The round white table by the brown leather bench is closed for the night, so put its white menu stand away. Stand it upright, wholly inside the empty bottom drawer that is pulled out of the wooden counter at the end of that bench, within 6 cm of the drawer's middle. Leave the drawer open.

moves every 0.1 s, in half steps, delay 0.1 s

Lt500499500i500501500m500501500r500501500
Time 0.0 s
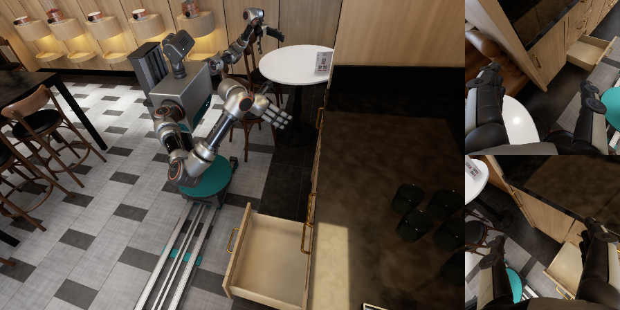C545 R524642445568565533538507408126t500425645i523574647m500574647r477574647e435660389 L538640607546554429411530465126t500576645i523426647m500426647r477426647e478677681

L515494503499496502500t500494500i500506500m500506500r500506500
L539482507497492507500t500488500i500512500m500512500r500512500
L563476514497486513500t500488500i500512500m500512500r500512500
L584478523496480517500t500490500i500511500m500511500r500511500
L596486533494474520500t500493500i500511500m500511500r500511500e446346515
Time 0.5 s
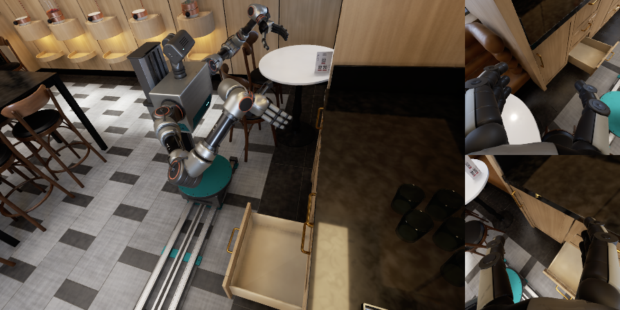C545 R524642445568565533538507408126t500425645i523574647m500574647r477574647e435660389 L548636609547556432412522458109t500564645i523438647m500438647r477438647e475666684

L600498540494470520500t500494500i500511500m500511500r500511500e468362493
L602512541496468519500t500494500i500511500m500511500r500511500
L601520544499466521500t500493500i500511500m500511500r500511500
L595526543501466520500t500492499i500511500m500511500r500511500
L591532544504468518500t500491499i500511500m500511500r500511500
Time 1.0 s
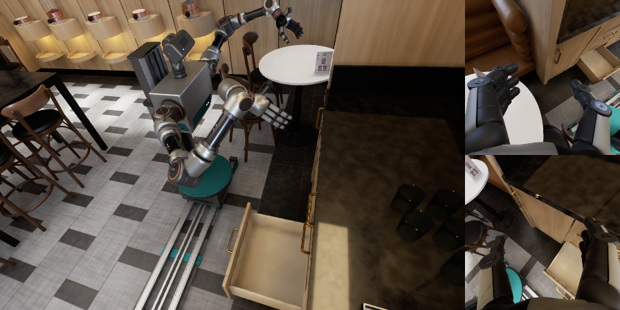C545 R524642445568565533538507408126t500425645i523574647m500574647r477574647e435660389 L575638621551565444424504435084t500556646i523454647m500454647r477454647e470630681

L589538545506468517500t500491500i500512500m500512500r500512500
L589542547508466517500t500490500i500512500m500512500r500512500
L587546545510464514500t500490500i500506500m500506500r500506500
L585550546511464512500t500490500i500506500m500506500r500506500
L581552547513466511500t500489500
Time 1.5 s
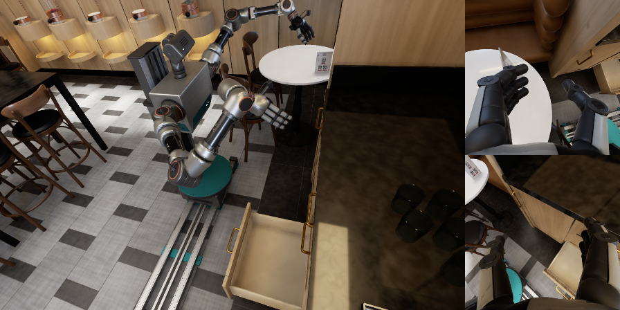C545 R524642445568565533538507408126t500425645i523574647m500574647r477574647e435660389 L599649633554577465447498415058t500543645i523468647m500468647r477468647e484617667

L579552545515466511500t500488500
L578550543516464506500t500496499i500504499m500504499r500504499
L573550540517466504500t500485496i500509498m500509498r500509498
L561542533515472503500t500496500i500501500m500501500r500501500
L544530522511478502500t500490498i500504499m500504499r500504499
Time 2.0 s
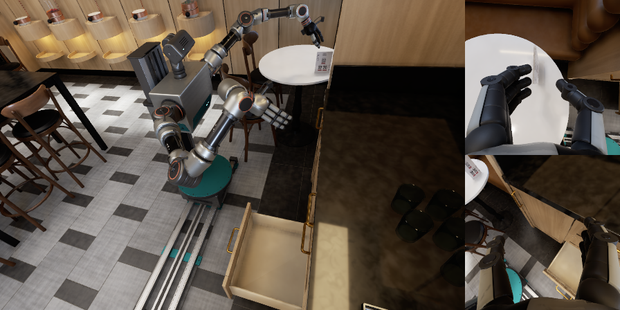C545 R524642445568565533538507408126t500425645i523574647m500574647r477574647e435660389 L620663645554584492474507404037t500530644i523476646m500476646r477476646e503618650

L526516512508486500500t500502502i500496501m500496501r500496501
L509506504t500502501
hold
hold
hold
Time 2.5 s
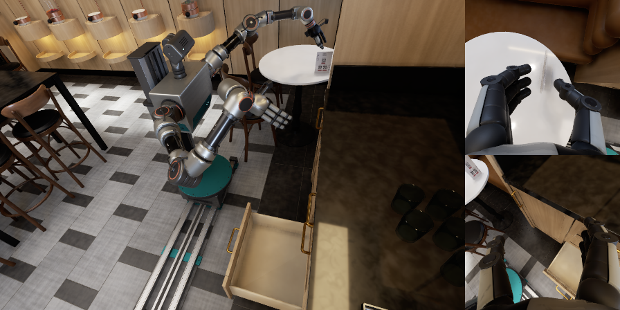C545 R524642445568565533538507408126t500425645i523574647m500574647r477574647e435660389 L624666648554584500482512402039t500529645i523473647m500473647r477473647e509622643

hold
L504518501500498500500t500497500i500504500m500504500r500504500
L506538501t500495500i500505500m500505500r500505500
L513556501i500505500m500505500r500505500
L516566500500498498500t500495500i500505500m500505500r500505500
L516562500t500495500i500505500m500505500r500505500
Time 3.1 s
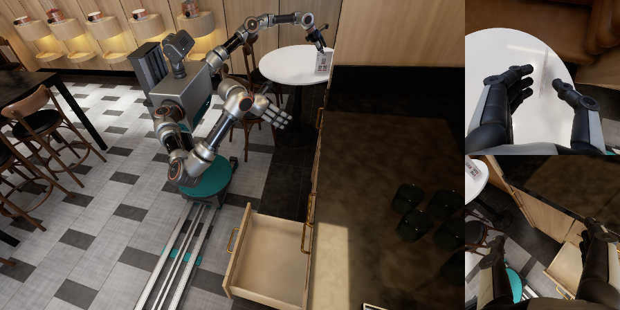C545 R524642445568565533538507408126t500425645i523574647m500574647r477574647e435660389 L626675648554584501484511402031t500525645i523477647m500477647r477477647e511625644

L513550501t500495500
L508538500t500492498i500504499m500504499r500504499
L506528501t500498500i500501500m500501500r500501500
L504514499t500493498i500504499m500504499r500504499
L502504500t500501501i500500501m500500501r500500501
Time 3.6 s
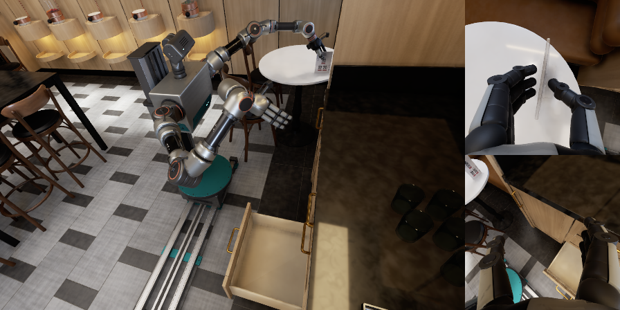C545 R524642445568565533538507408126t500425645i523574647m500574647r477574647e435660389 L629686648554584501484511402019t500518644i523482646m500482646r477482646e514631643

hold
Lt500503501i500499500m500499500r500499500
Lt500499501i500503500m500503500r500503500
Lt500496501i500506500m500506500r500506500
Lt500495500i500505500m500505500r500505500
Lt500494500i500506500m500506500r500506500
Lt500494500i500506500m500506500r500506500
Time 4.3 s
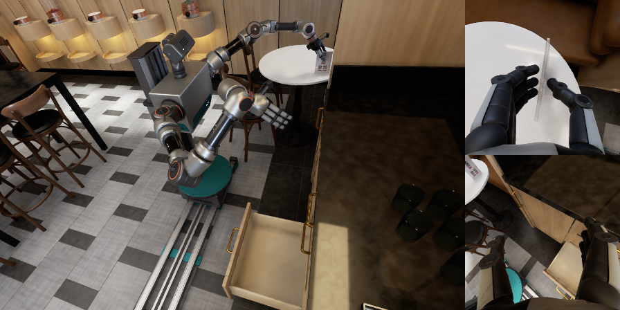C545 R524642445568565533538507408126t500425645i523574647m500574647r477574647e435660389 L629686648555584501484511402012t500516645i523486647m500486647r477486647e514631643

Lt500494500i500506500m500506500r500506500
Lt500494500i500506500m500506500r500506500
Lt500498499i500502499m500502499r500502499
Lt500493497i500503498m500503498r500503498
Lt500487494i500506497m500506497r500506497
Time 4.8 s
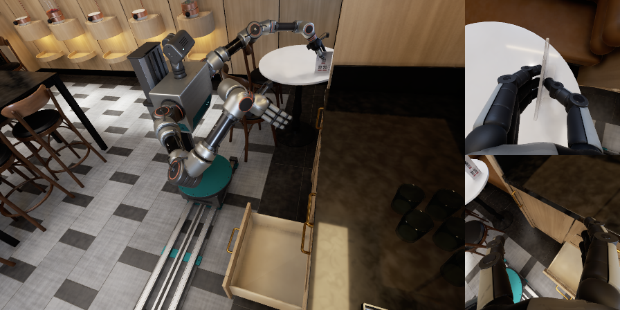C545 R524642445568565533538507408126t500425645i523574647m500574647r477574647e435660389 L629686648555584501484511402001t500511646i523493647m500492647r477492647e514631643

L500498500t500483491i500508496m500508496r500508496
L498482499t500484492
L494462499i500509496m500509496r500509496
L477442499
L460426497
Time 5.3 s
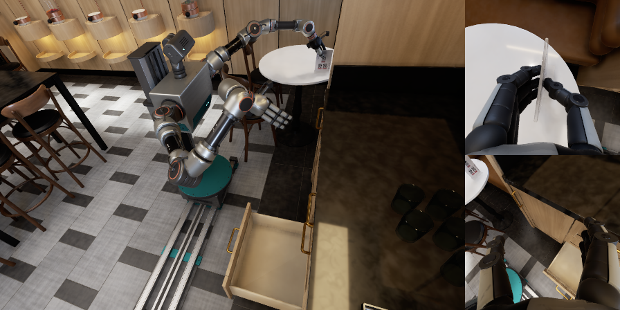C545 R524642445568565533538507408126t500425645i523574647m500574647r477574647e435660389 L629683648555584501484511402000t500509645i523493646m500493646r477493646e513629643

L441424495500498500500
L426432493500496502500
L416442493500494502500
L412450492499494502500
L409458489499496502500
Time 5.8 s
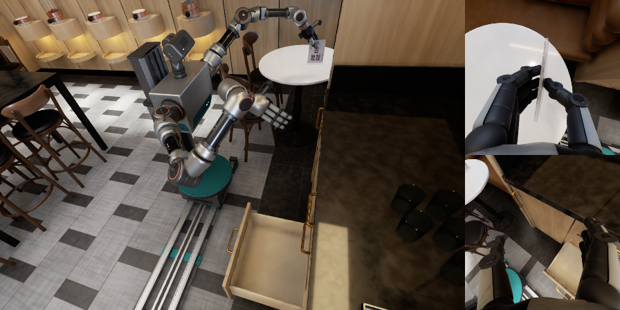C545 R524642445568565533538507408126t500425645i523574647m500574647r477574647e435660389 L612664647555583503487512402000t500509645i523493646m500493646r477493646e497611651

L406464485500494502500
L404468484500494502500
L401472482499494504500
L402478478499494504500e421474521
L402484476e423490529
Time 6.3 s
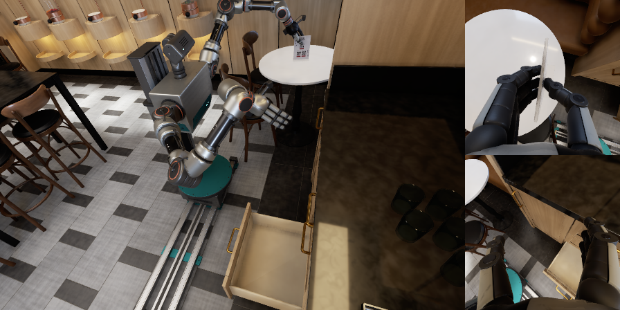C545 R524642445568565533538507408126t500425645i523574647m500574647r477574647e435660389 L586654643555583505492511401000t500509645i523493646m500493646r477493646e473597657

L403488474500496502500e425500532
L403490472500494502500e432508533
L403494465499494504500e440514531
L406500461499494504500e446512523
L413506455e455512519
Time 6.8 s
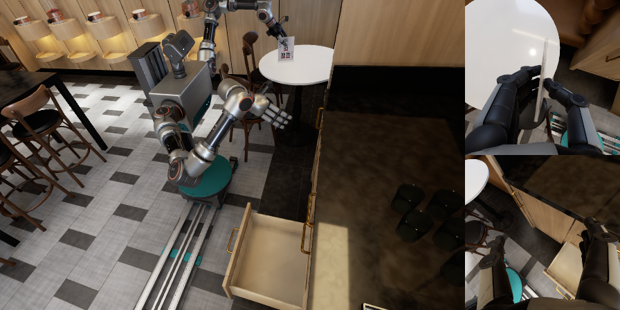C545 R524642445568565533538507408126t500425645i523574647m500574647r477574647e435660389 L560651636554583508497511401000t500509645i523493646m500493646r477493646e453597666

L419508453500496502500e464512515
L437510461
L460508470
L482506484499498504500
L495502495
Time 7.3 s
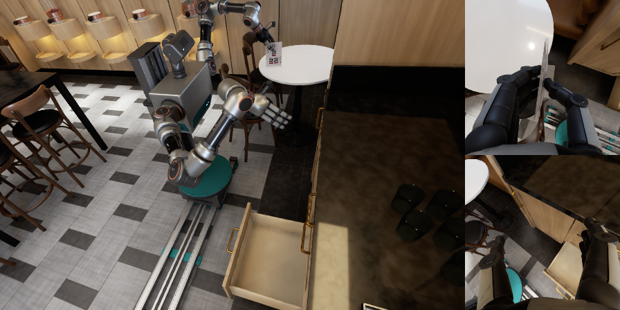C545 R524642445568565533538507408126t500425645i523574647m500574647r477574647e435660389 L541653625554584510500512401000t500509645i523493646m500493646r477493646e443599669

hold
hold
hold
B500495494
B500487483
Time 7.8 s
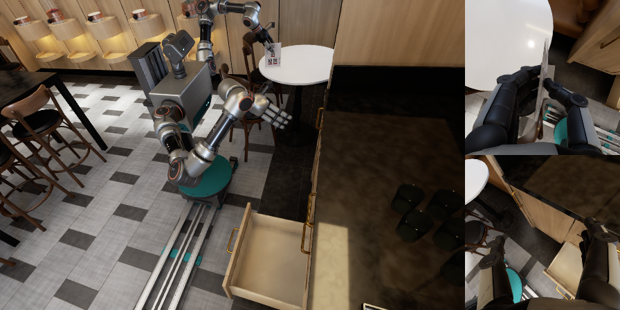C545 R524642445568565533538507408126t500425645i523574647m500574647r477574647e435660389 L540653625553584510501511401000t500509645i523493646m500493646r477493646e443599669

B500478471
B501469460
B502461450
B504454441
B507449434
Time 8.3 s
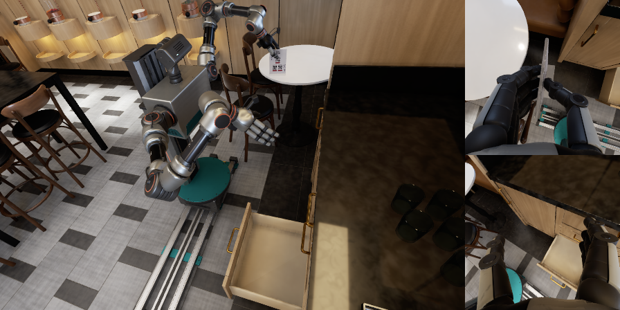C545 R507642419572565524526507404126t500425645i523574647m500574647r477574647e412660373 L545654595553585503488511401000t500509645i523493646m500493646r477493646e454599650

B509444429
B513441425
L496498499500500498500 B518441423
B520442424
B522445426
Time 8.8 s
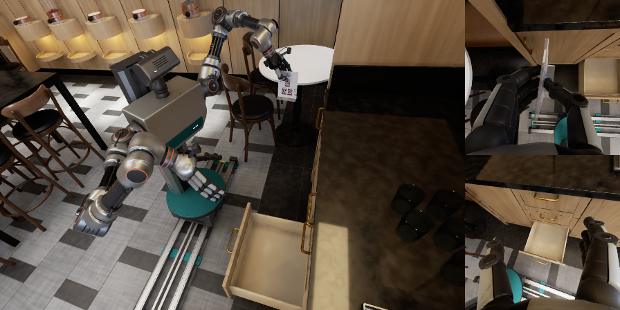C545 R463642362576565504499507400126t500425645i523574647m500574647r477574647e360660345 L548653521553584489462511408000t500509645i523493646m500493646r477493646e475598600

B525451430
B525457436
B523463444
B521470452
B517477462
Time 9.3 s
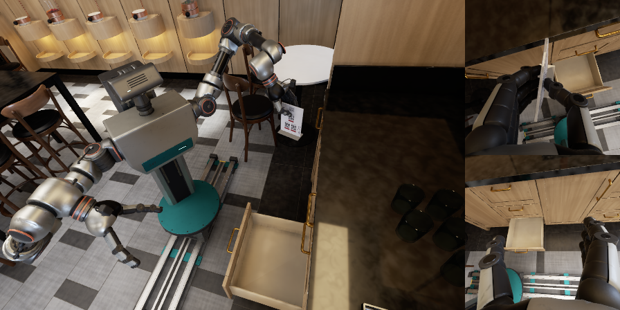C545 R418643319574565485474507404126t500425645i523574647m500574647r477574647e312660329 L539654452548584476440512421000t500509645i523493646m500493646r477493646e489598546

L503500503 B513485474
B507492486
hold
hold
hold
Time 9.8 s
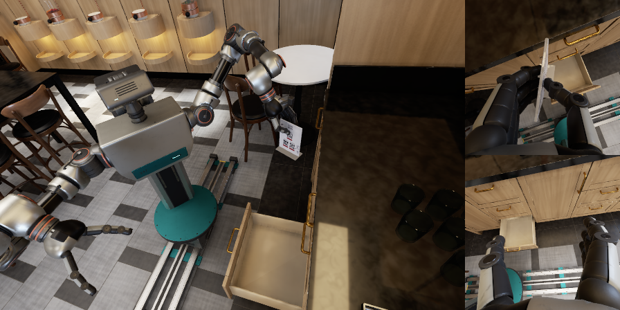C545 R401643308573565479466507406126t500425645i523574647m500574647r477574647e297660326 L534653429546584472434512426000t500509645i523493646m500493646r477493646e492598527

hold
hold
hold
hold
hold
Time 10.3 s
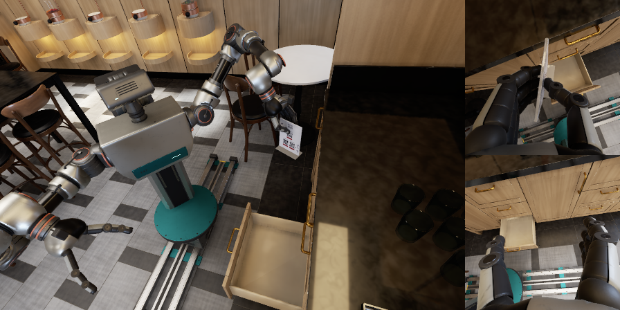C545 R401642308573565478466507406126t500425645i523574647m500574647r477574647e298660326 L534653430546584472434511426000t500509645i523493646m500493646r477493646e492599528

hold
hold
L497524513500502500500
L493552524
L493576530500504500500
L491594531500506500500
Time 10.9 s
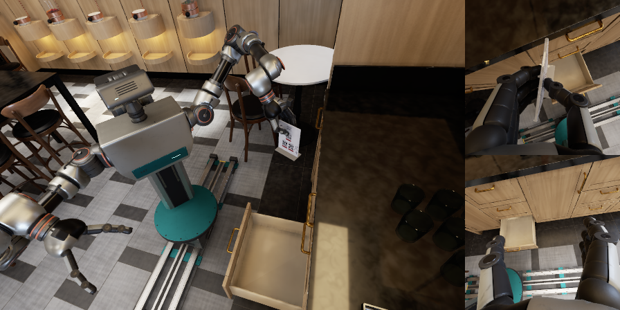C545 R401642308573565478466507406126t500425645i523574647m500574647r477574647e297660326 L534659432546584471433511427000t500509645i523493646m500493646r477493646e493601530

L488604526500506500500e511532520
L488606517500508500500e516524506
L487606507500508500500
L487608499502508500500
L488608493502508500500
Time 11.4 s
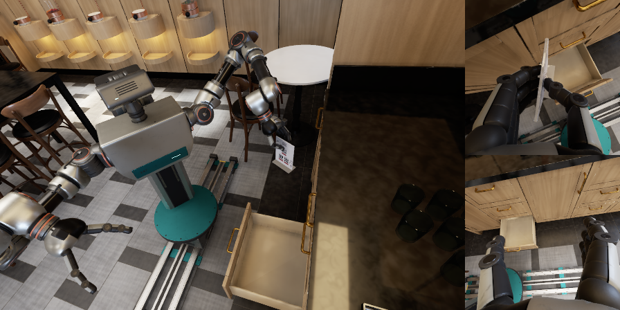C545 R401642308573565478466507406126t500425645i523574647m500574647r477574647e298660326 L531687438544584468428511431000t500509645i523493646m500493646r477493646e498610534

L489608486500508500500
L489606478500508500500
L489604472500508500500
L492602467500510500500
L492602465502510500500
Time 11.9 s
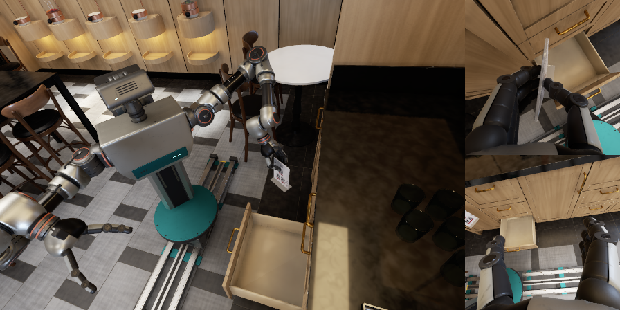C545 R401642308573565478466507406126t500425645i523574647m500574647r477574647e298660326 L528717433541584464423511437000t500509645i523493646m500493646r477493646e515629526

L491602461502508500500
L490600457500508500500
L491598455500508498500
R498500500 L493598454500508498500
L493596452500508500500
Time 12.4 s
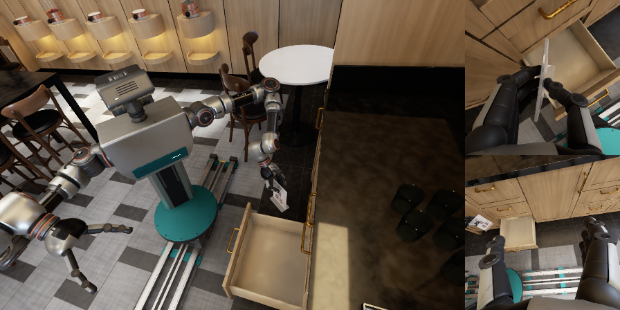C545 R401642308573565478466507406126t500425645i523574647m500574647r477574647e298660326 L525745422537584461417511445000t500509645i523493646m500493646r477493646e525667520

L494596450500508500500
L494596448500508498500
L493596446500508498500
L494594448500508500500
L494594448500508500500
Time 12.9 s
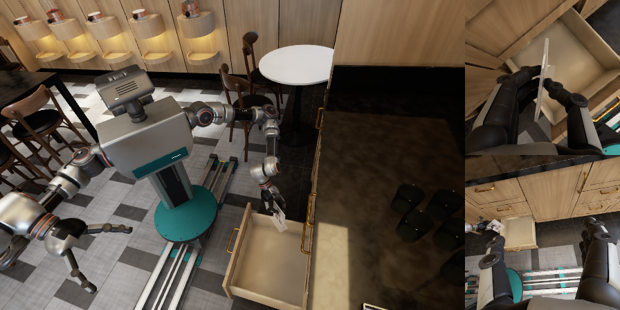C545 R401642308573565478466507406126t500425645i523574647m500574647r477574647e297660326 L523772408534584458413511451000t500509645i523493646m500493646r477493646e520699510

L496596448500508498500
L496596448500508498500
L496596448500508500500
L497596451500508500500
L499596453500506498500
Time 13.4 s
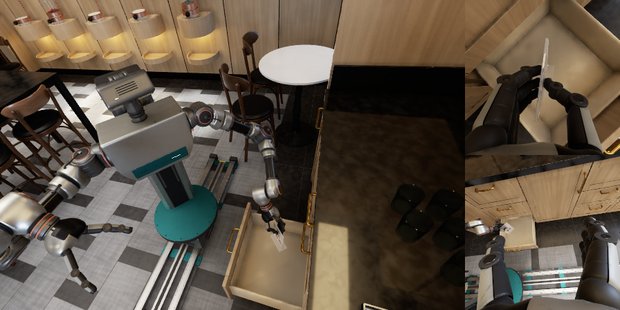C545 R401642308573565478466507406126t500425645i523574647m500574647r477574647e297660326 L521798393531584456410511458000t500509645i523493646m500493646r477493646e511719497

L500598455500506498500
L499598461
L499594469500500500500
L500574482
L502552491
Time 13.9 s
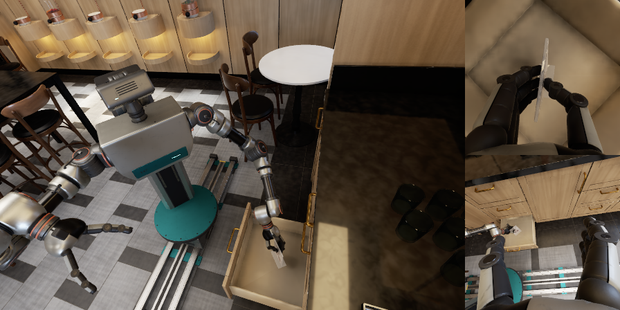C545 R401642308573565478466507406126t500425645i523574647m500574647r477574647e297660326 L520825382529584455408511462000t500509645i523493646m500493646r477493646e501732479

L503536497
L501526498
L502514500
hold
hold
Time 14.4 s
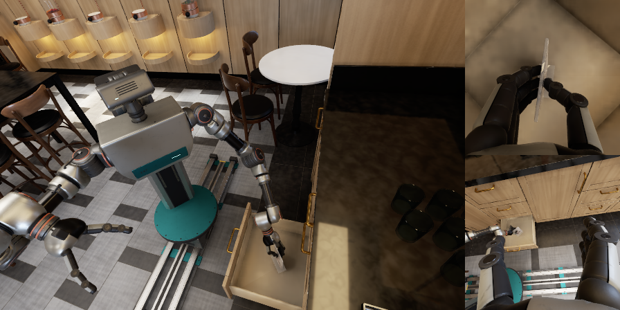C545 R401642308573565478466507406126t500425645i523574647m500574647r477574647e297660326 L520835380529584455408511462000t500509645i523493646m500493646r477493646e497734473

hold
hold
hold
L502500500
hold
hold
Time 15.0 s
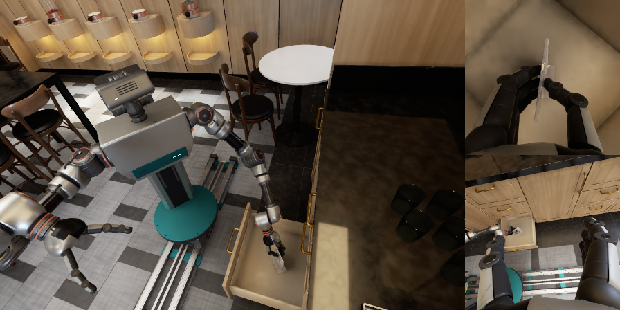C545 R401642308573565478466507406126t500425645i523574647m500574647r477574647e297660326 L520835380529584455408512462000t500509645i523493646m500493646r477493646e497734473

hold
L500502500t500492496i500504498m500504498r500504498
L500504500t500500499i500501500m500501500r500501500
Lt500501500i500499500m500499500r500499500
Lt500502500i500498500m500498500r500498500
Lt500502500i500497500m500497500r500497500
Lt500503500i500497500m500497500r500497500
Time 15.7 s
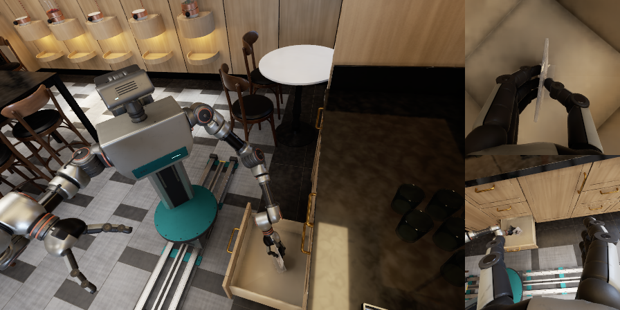C545 R401642308573565478466507406126t500425645i523574647m500574647r477574647e297660326 L520835380530584455408512462003t500511645i523491647m500491647r477491647e497735472

Lt500508500i500492500m500492500r500492500
L500496500t500513500i500487500m500487500r500487500
L499472502t500517500i500483500m500483500r500483500
L497446505t500519500i500481500m500481500r500481500
L495422512t500520500i500480500m500480500r500480500
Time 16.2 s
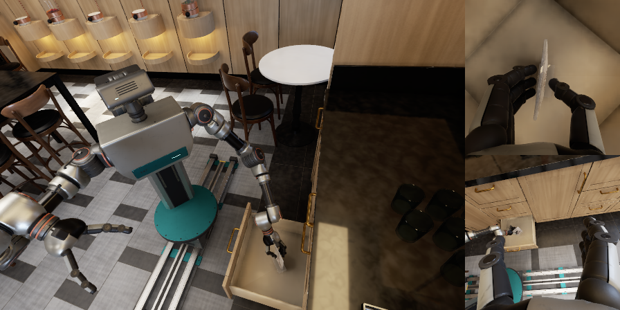C545 R401642308573565478466507406126t500425645i523574647m500574647r477574647e297660326 L520833380529584455408512462025t500522645i523479647m500479647r477479647e498734474

L488408519t500521500i500480500m500480500r500480500
L482404527t500521500i500480500m500480500r500481500
L479404532t500516500i500485500m500485500r500485500
L478406536
L478414536
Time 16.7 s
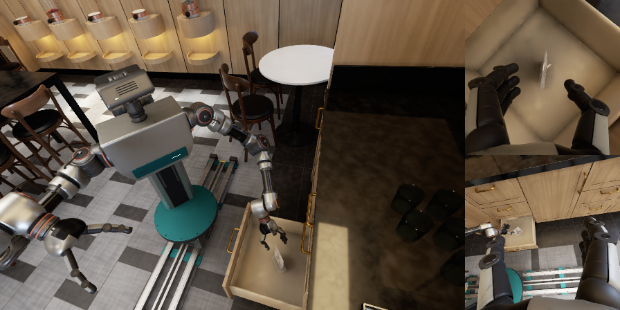C545 R401642308573565478466507406126t500425645i523574647m500574647r477574647e297660326 L516809386530584454408512462081t500549645i523451647m500451647r477451647e506726489

L482432529
L486454520
L494476510
hold
hold
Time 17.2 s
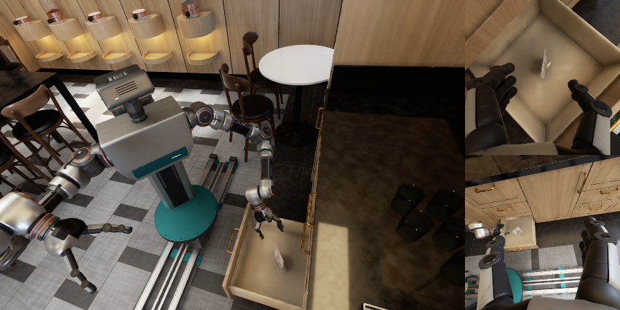C545 R401642308573565478466507406126t500425645i523574647m500574647r477574647e297660326 L512792393530584454408512462089t500554645i523447647m500447647r477447647e511719498

hold
hold
hold
hold
hold
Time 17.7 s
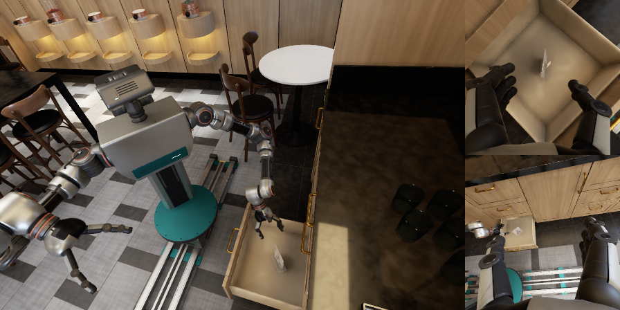C545 R401642308573565478466507406126t500425645i523574647m500574647r477574647e297660326 L512793393529584455408512462089t500554645i523447647m500447647r477447647e511719498

hold
hold
hold
hold
hold
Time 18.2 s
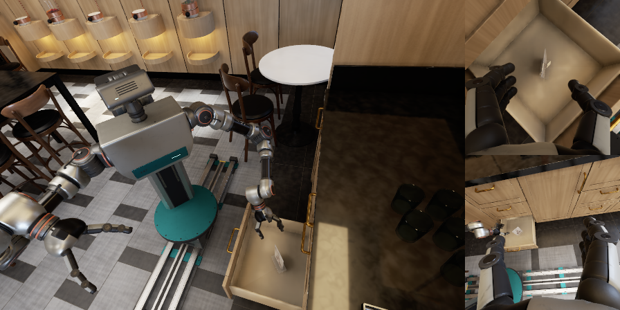C545 R401642308573565478466507406126t500425645i523574647m500574647r477574647e297660326 L512793393529584455408512462089t500554645i523447647m500447647r477447647e511719498

done
